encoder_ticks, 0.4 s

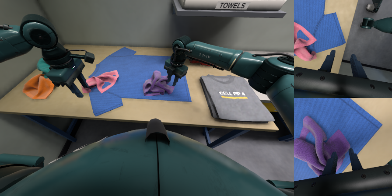R joints 82 21 -89 70 -96 85 -86, 558 -106 886, 1 1 -100, -70 -71 -2, 31. L joints 88 69 -79 123 94 -98 -36, 371 283 993, 0 0 -100, -100 0 0, 41. Torso joints 384. Base. Head 4 52. Camera 104 5 1305, 61 4 -79, 7 -100 0
2986,2285,1030,2839,958,3010,1066,31,3052,2835,1145,3444,3122,937,1635,41,384,0,0,2048,2093,2639

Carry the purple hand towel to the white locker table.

2985,2290,1028,2806,967,3003,829,31,3052,2835,1145,3444,3121,937,1635,41,384,0,0,2048,2092,2639
